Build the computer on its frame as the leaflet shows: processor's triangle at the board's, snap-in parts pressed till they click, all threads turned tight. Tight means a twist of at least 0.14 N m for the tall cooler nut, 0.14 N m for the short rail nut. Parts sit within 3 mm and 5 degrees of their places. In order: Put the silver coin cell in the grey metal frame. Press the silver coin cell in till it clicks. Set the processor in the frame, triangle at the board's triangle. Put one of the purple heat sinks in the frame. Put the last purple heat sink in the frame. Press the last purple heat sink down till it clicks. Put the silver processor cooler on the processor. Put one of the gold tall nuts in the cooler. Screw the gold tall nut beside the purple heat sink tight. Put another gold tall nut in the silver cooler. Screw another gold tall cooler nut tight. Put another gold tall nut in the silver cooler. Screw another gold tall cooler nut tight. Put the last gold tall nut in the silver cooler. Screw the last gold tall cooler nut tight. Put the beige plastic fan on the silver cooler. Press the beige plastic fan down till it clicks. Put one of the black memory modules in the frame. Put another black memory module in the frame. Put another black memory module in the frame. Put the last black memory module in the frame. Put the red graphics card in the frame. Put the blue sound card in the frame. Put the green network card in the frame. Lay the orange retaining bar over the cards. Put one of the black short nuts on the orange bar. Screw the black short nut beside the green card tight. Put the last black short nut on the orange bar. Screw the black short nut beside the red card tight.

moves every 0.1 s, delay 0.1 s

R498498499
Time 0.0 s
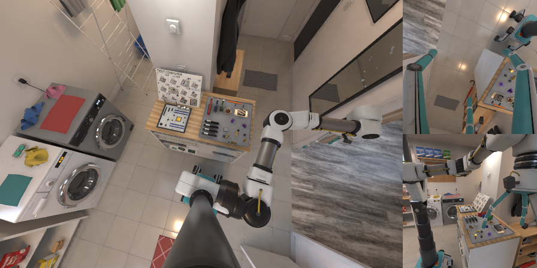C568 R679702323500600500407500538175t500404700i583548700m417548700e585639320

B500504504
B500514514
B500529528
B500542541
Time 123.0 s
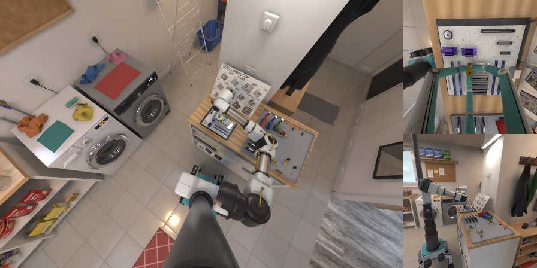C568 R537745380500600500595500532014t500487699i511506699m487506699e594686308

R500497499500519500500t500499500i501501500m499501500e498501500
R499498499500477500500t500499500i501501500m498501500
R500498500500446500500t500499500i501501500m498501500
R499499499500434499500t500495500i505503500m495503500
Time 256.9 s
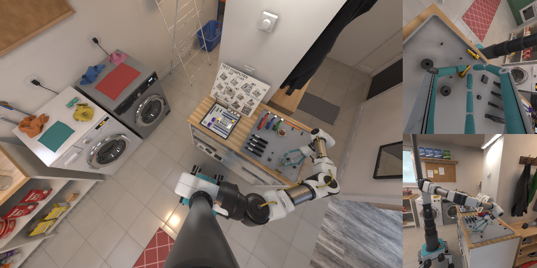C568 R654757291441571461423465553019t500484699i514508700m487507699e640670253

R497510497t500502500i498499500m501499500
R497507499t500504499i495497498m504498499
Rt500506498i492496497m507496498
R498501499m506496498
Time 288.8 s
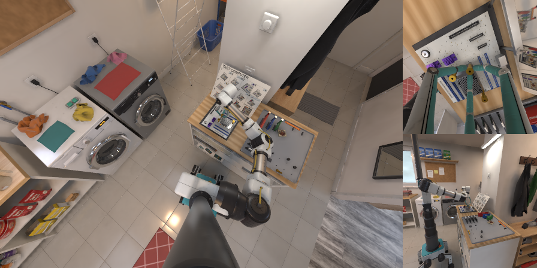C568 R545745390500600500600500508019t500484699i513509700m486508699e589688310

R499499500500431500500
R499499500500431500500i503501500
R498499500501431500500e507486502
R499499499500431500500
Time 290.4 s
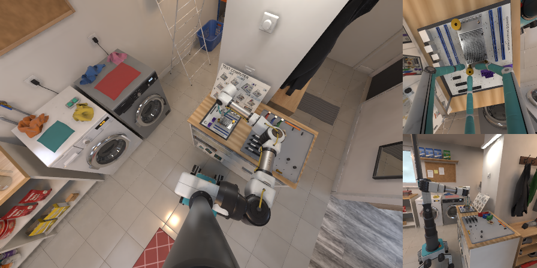C568 R544745390500600500404500473029t500479699i518511699m482510699e595671313

R499499499501432499500e501493501
R498499499501431499500
R498498499501431500500i500499500
R499498499500431500500t500504500i496497500m503498500
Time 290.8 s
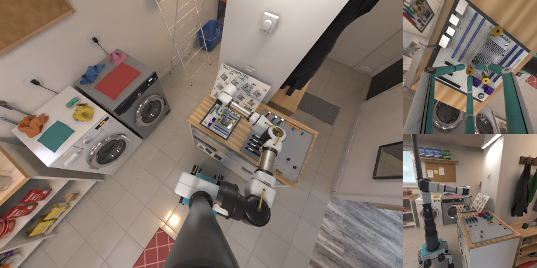C568 R544745390500600500455500411029t500479699i518511699m482510699e595668313

R499499500500432499500e500492501
R499499499500448499500t500504500i496498500m503498500
R499499499500470500500t500504500i496498500m503498500
Rt500504500i496498500m503498500
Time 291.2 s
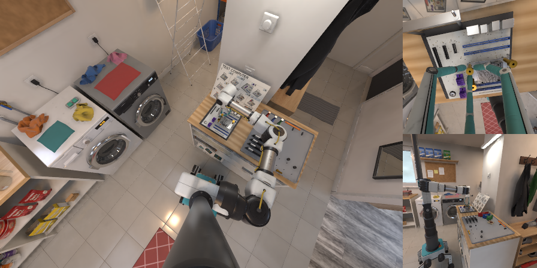C568 R544745390500600500532500405021t500483699i515508699m485508699e595666314

R499499500t500499500i496498500m503498501
Rt500499500i501500500m503498501
R498499499500501500500t500505498i495497498m504498498
R498499499500517500500t500511497i488493495m511494495
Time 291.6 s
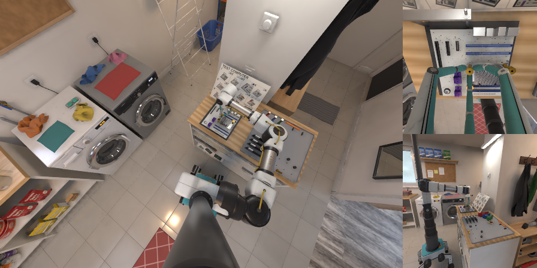C568 R544745390499600500541500409018t500484700i513508700m487507700e595666314

R499499499500539500500t500512496i485491494m512493494
R499499499500558500500
R499499499500566500500i485493495e499505500
R498499499500568500500t500511497i483494494m513491495
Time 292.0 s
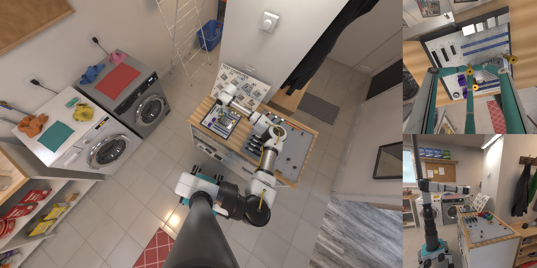C568 R544745390499600500505500400014t500486699i512505699m489507699e595667313

R498498499500569500500t500513496i481493493m515489494
R498499499499569500500t500514495i479492492m516488493
R498499499499569500500e497507500
R498499500500569500500m517488492
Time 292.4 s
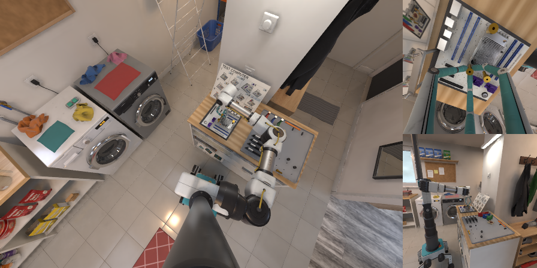C568 R544745390500600500430500429013t500487699i511506699m489507699e595669313

R498498499500569500500
R498498499500569500500
R498499500500569500500e498507499
R498499500500569500500i480493492
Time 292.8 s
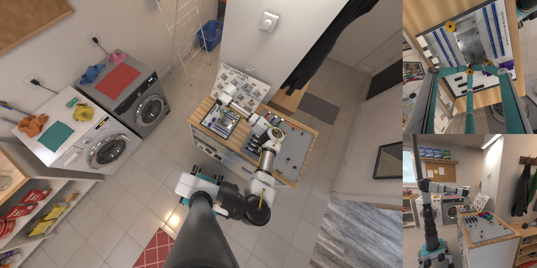C568 R544745390500600500400500504013t500487699i511506699m488507699e594672313

R498498500500569500500
R499499500500569501500
R499499500500569501500
R499499500500569500500e497509498
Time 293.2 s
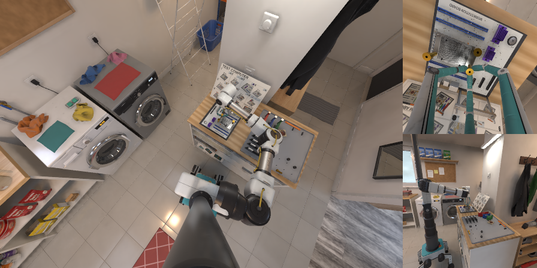C568 R544745390500600500436500577013t500487699i511506699m488507699e594675312

R499498500500569500500i479493492
R499498499500568500500
R499499499500569500500
R499499499500569500500i479493492m516489493e495511499
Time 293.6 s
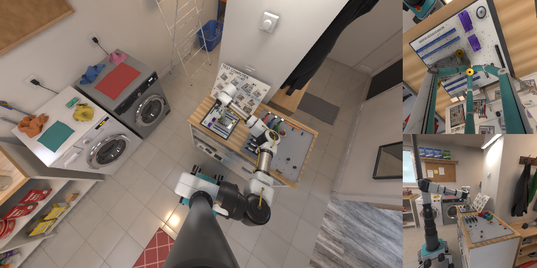C568 R544745390500600500514500599013t500487698i511507699m488507699e592679312

R499499499500569500500
R499498499500569500500
R500498499500569501500t500512496i482493493m516490493
R500499499500569501500t500505498i492497497m507495497e492514499
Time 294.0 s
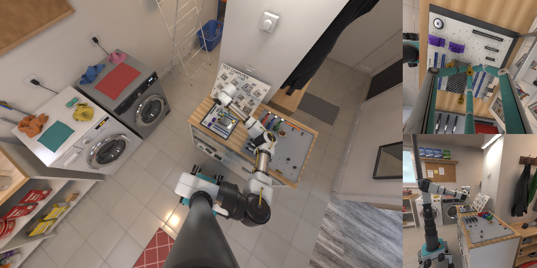C568 R544745390500600500583500556014t500487698i510508699m488507699e591684311

R499499499500567500500t500499500i501500500m500500501
R499499498500536500500i501501500m499500500
R499499499500491500500t500499500i501501500m498501500
R499499499500453499500t500498500i500502500e506487502
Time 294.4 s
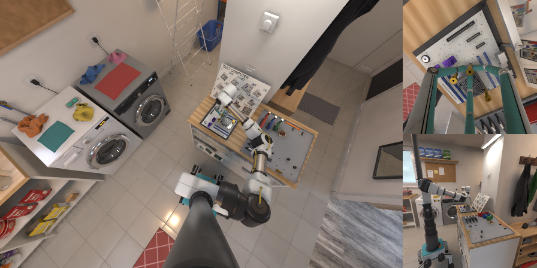C568 R545745391499600501599501485017t500486699i513508699m486508700e588688310

R499499499500436499500t500496500i502502500m497502500
R499498499500432499500t500495500i505502500m496502500
R498499499500432500500t500496501m497502500
R498499499500431500500e507485502
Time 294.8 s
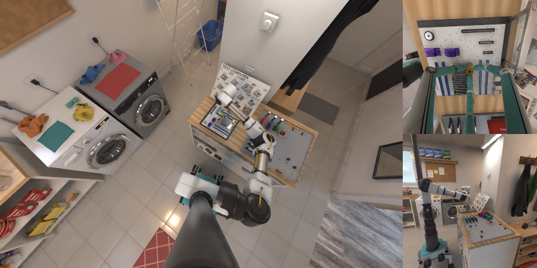C568 R545746390500600500588500548025t500481699i515510700m483509699e590684311

R498499500500431500500
R499498500500431500500
R499499499500431500500
R499499499500431500500
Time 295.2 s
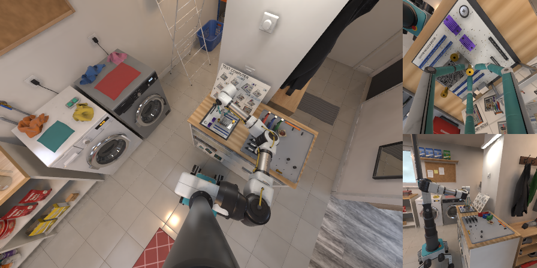C568 R544745390500600500524500597029t500479700i518511700m482510699e592679312

R499499499500432500500e504488501
R499499499500432500500
R499498500501431500500
R498499499501431500500
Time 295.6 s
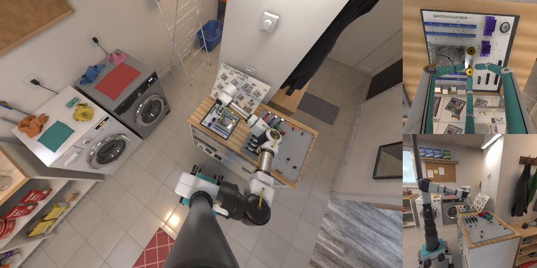C568 R545745390499600500445500583029t500479700i518511700m482510699e594675312

R498499499501431499500e502489502
R498499499500431499500
R499498500500431499500
R499499499500431500500
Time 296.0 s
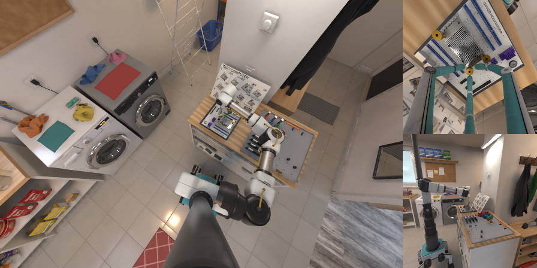C568 R544745390500600500401500514029t500479700i518511700m482510699e595672313

R499498500501432500500
R499499499501432500500e501492502
R499499499500431499500
R499499499500431499500
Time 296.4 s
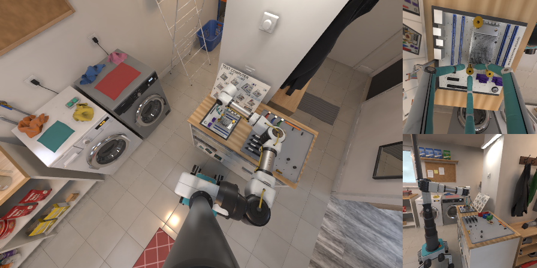C568 R544745391499600500423500437029t500479700i518511700m482510699e595670313

R498498500501431500500t500501500i499499500m501500500
R498499499501431500500t500505500i496497500m504498500e501493501
R499499499500432500500t500505500
R499499499500448499500t500505500i496497500m504497500
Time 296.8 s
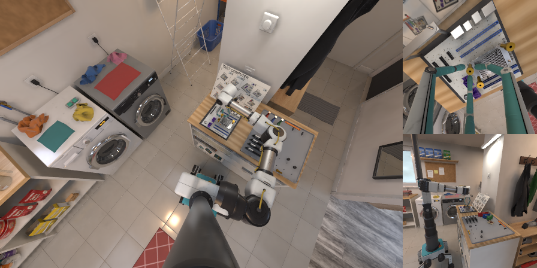C568 R544745390499600500495500400025t500481700i517510700m483510699e595667313

R499499500500470500500t500505500i496498500m504497500
Rt500505500i495498500m504498500
Rt500502499i498499499m502499499
Rt500507497i491494496m509495496
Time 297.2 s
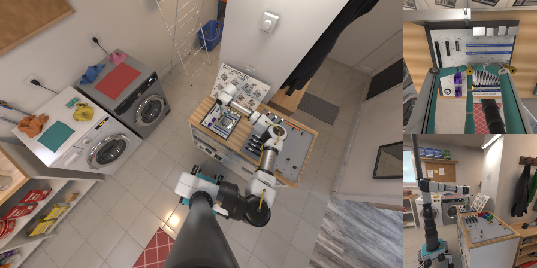C568 R544745391499600500541500409016t500486700i513508700m487507700e595666314

Rt500512495i485490493m516491493
Rt500515494i481487491m519489492
R499498499501507500500
R499498499500528500500i482488492
R499498499500549500500
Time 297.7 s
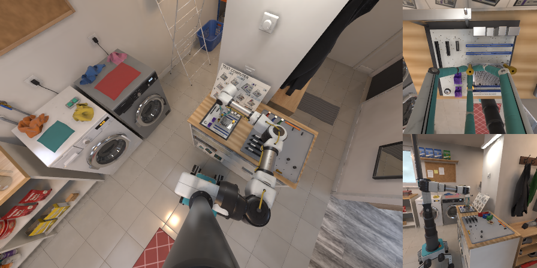C568 R544746390499600500539500408014t500487699i511507699m489507699e595666313

R499498499500563500500e499505500
R499498499500568500500
R499498499499569500500
R499498499499569500500e498505500
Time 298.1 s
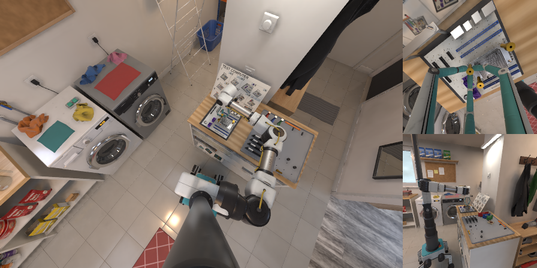C568 R544746390499600501474500403014t500487699i512507699m489507699e596668313

R499498499499569500500
R499498499500569500500
R499498499500569500500
R498498498500569500500e498506500
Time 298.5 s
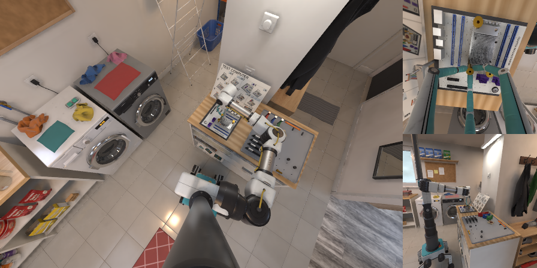C568 R545745390499600500411499454014t500487699i512507699m489507699e595670313

R498498499499569500500
R498498499500569500500
R498498499500569500500
R498498498500568500500t500514495m517488492
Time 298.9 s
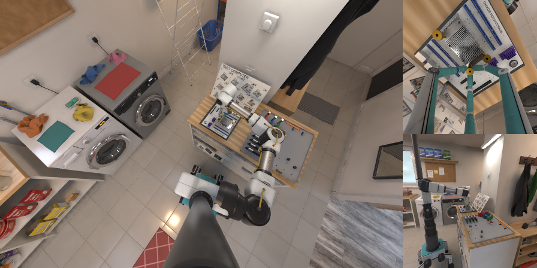C568 R545746390500600500406500535014t500487699i512507699m489507699e594673312

R498498499500568501500e497509499
R498498499500569501500
R498498499500569500500
R498498499499569500500
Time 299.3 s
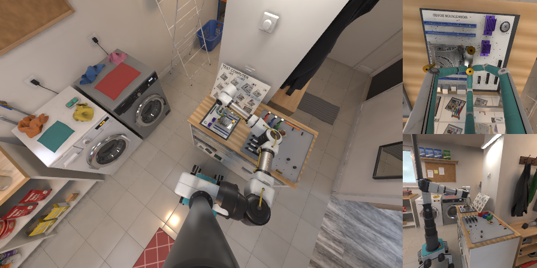C568 R544746390499600500463499593014t500487699i512507699m488506699e594676312

R498498499500569500500e495510500
R498498499500569501500
R498498499500569500500
R498498500500569500500
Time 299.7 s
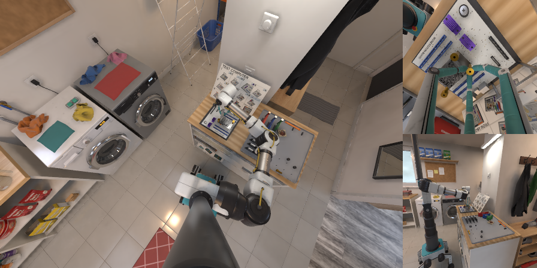C568 R544746390500600500544500590013t500487699i512507699m488505699e592680311

R498498500500569500500i481488492m518491493e493512499
R498498500500569500500t500509497i488492495m512495495
R499498500500569500500t500502499i497498499m503499499
R499498500500555500500t500499500i501500500m499500500
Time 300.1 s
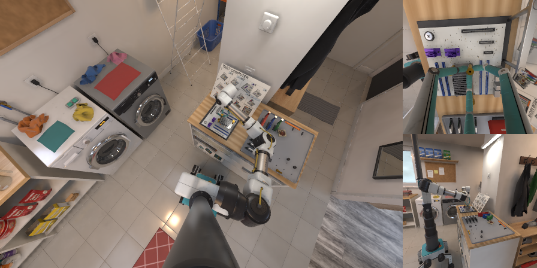C568 R544746390499600500596500528014t500487699i512507699m488505699e590685311

R499499499500514500500t500499500i501501500m499500500e500501500
R499499499500471499500t500498500i501501500m499500500
R499499499500443499500t500498500i502502500m499501500
R499499499501433500500t500495500i504502500m496503500
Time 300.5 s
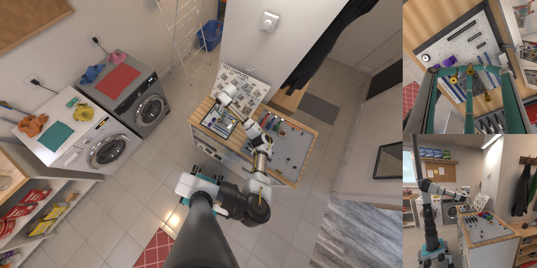C568 R544745390500600500600500499018t500485699i514508699m486506699e589687311

R499499499501431500500i504502500m496504500e508486502
R499499499500431500500t500496501
R499498500500431500500
R499499499500431500500e505486502
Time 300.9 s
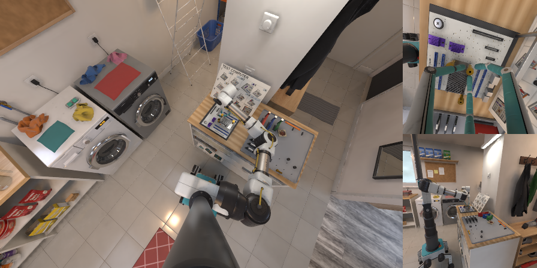C568 R544745390500600501569500572028t500480699i518510699m482510699e591682311

R499499499500431500500
R500499499500432499500
R499499500500432500500
R499499500500432500500e503488502
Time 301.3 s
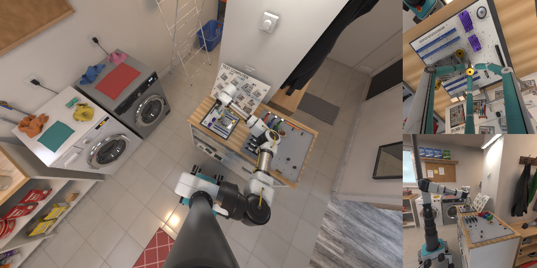C568 R544746390499600500493500600030t500479700i518510700m481510699e593678312

R499499499501431500500
R499498499501431500500
R498499499501431499500
R498498500500431499500e500489502
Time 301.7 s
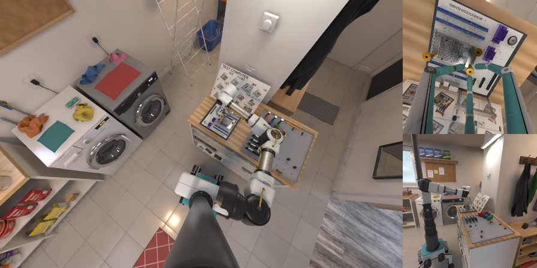C568 R545746390499600500422499562030t500479700i518510700m481510699e594674312

R498499499500431499500
R499499499500431500500
R498499499500431500500
R499499500501431500500e501491502
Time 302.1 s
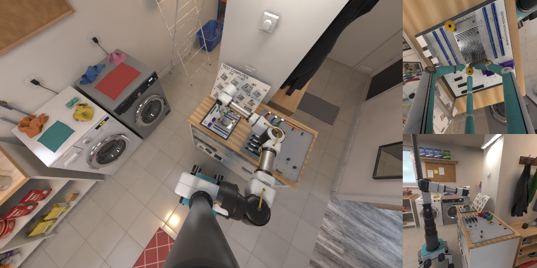C568 R544746390500600500401500484030t500479700i518510700m481510699e595671313

R499499499501431499500
R499499499501432499500
R499498499500432499500
R499499499500431500500t500504500i496498500m503499500
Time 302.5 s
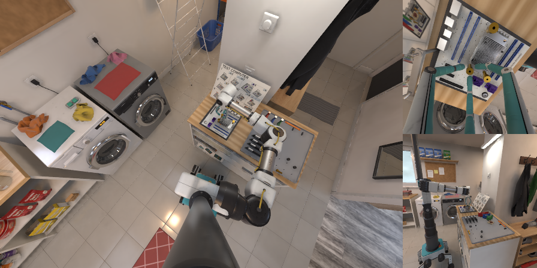C568 R544746390500600501446500416030t500479700i518510700m481510699e595668313

R498499499500431500500t500505500m504498500e500494501
R499499499500438500500t500505500i496498500
R499498500501459500500t500505500i496498500m504498500
Rt500505500i496498500m504498500
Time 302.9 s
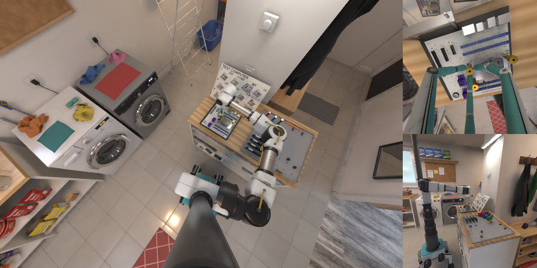C568 R544746390499600500524500403021t500484700i515508699m485509699e595666313

R498499499500494500500t500501500i499500500
Rt500502499i498499499m501499500
Rt500508497i491494496m508495497
Rt500515495i484490493m514492494
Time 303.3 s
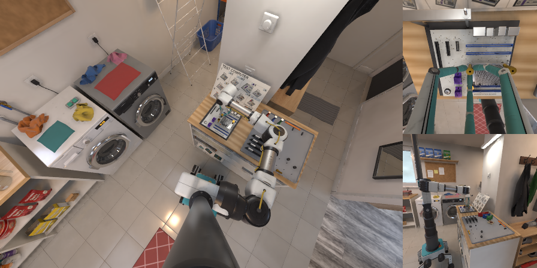C568 R544745390499600500541500409017t500485700i513508700m487507699e595666314

R499499499500506500500t500517494i480488492m518490493
R499499499500521500500i481489492m517490493
R498499499500538500500i481490492
R498499499500548500500e499503500
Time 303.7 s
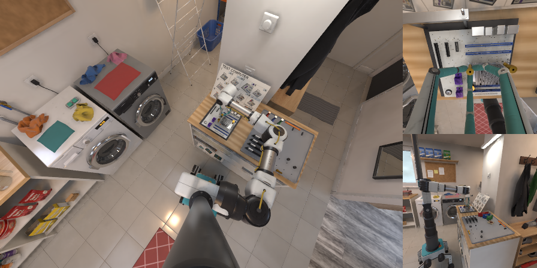C568 R544746390499600500533500406013t500487699i512506699m489507699e595666313

R498498499500552500500i480492493m516489493
R498498498500552500500t500514496i482493494m514490494
R498499498500552500500t500515495i480492493m516488493
R498499499500552500500i480492492
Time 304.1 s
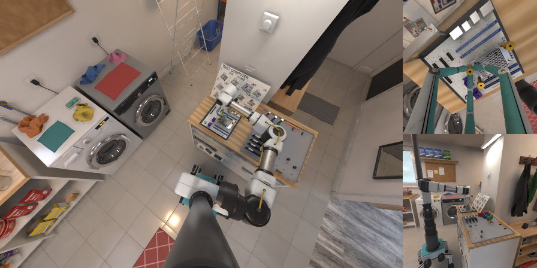C568 R544746390499600500474500403014t500487699i512506699m489507699e595667313

R498499499499553500500t500516494e498504500
R498499499499553500500
R498498499500553500500
R498498499500552500500
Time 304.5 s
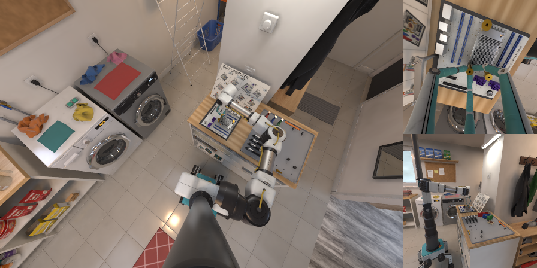C568 R544746390500600500422500438013t500488699i512506699m488507699e595669313

R498499499500552500500
R498499499500552501500e499504500
R498499499500553500500
R498498499500553500500
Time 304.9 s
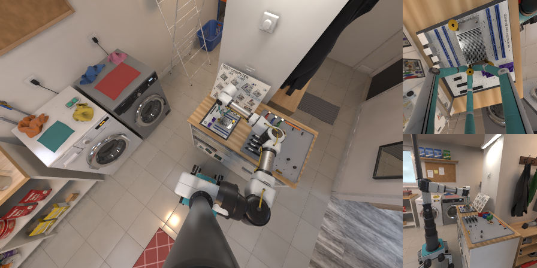C568 R544746390500600500400500497013t500488699i512507699m488507699e595671313

R498499500500552500500t500514495i482492493
R498499500500552501500t500510497i486495496m512491495
R498499500500552500500t500512496i485494495m514491494
R498499500500553500500t500513495i483493493m516490493
